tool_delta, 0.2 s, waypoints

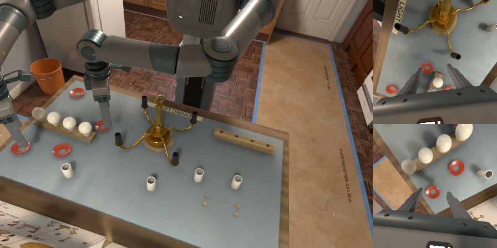R -472 670 527, 1 100 1, 55 0 -83, 80. L -210 637 611, 0 100 0, 27 0 -96, 80. Base. Camera 757, 8 73 68, 99 -10 0

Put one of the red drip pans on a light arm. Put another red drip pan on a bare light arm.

R480493522500499500500 L482462538501499496500 B500500500
